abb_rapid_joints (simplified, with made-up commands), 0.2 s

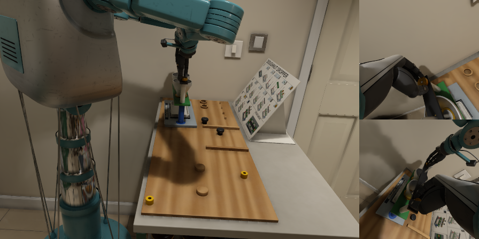R joints 70 65 -88 128 52 -48 33, 388 -190 226, 0 0 -100, 77 63 0, 11, tips 25 35 122, 21 58 124, 4 63 125. L joints 77 -23 -86 26 40 -92 106, 564 -14 227, 0 0 -100, -58 -82 0, 21, tips 15 -25 124, 20 -62 126, 4 -61 126. Torso joints 488. Base. Camera -442 -932 532, 68 61 -41, 69 -72 7
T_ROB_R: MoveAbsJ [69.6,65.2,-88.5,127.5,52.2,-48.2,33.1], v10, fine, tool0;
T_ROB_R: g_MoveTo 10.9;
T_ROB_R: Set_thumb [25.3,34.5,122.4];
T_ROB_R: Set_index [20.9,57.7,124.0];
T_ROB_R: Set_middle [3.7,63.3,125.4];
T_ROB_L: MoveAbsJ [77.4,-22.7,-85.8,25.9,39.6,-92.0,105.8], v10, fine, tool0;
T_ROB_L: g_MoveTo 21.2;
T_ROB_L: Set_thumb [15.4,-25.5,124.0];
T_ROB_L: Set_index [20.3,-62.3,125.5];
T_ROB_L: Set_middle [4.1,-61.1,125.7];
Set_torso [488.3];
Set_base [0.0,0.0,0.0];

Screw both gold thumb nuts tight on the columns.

T_ROB_R: MoveAbsJ [68.8,65.6,-87.6,128.4,48.6,-50.6,38.6], v30, fine, tool0;
T_ROB_R: g_MoveTo 0.0;
T_ROB_R: Set_thumb [19.7,48.4,117.6];
T_ROB_R: Set_index [20.1,49.9,121.4];
T_ROB_R: Set_middle [4.4,51.1,120.9];
T_ROB_L: MoveAbsJ [77.4,-23.4,-85.8,24.6,39.6,-91.7,105.5], v30, fine, tool0;
T_ROB_L: g_MoveTo 5.7;
T_ROB_L: Set_thumb [17.4,-46.5,117.5];
T_ROB_L: Set_index [20.4,-43.8,118.0];
T_ROB_L: Set_middle [4.1,-57.6,124.2];
Set_base [0.1,-0.1,0.0];
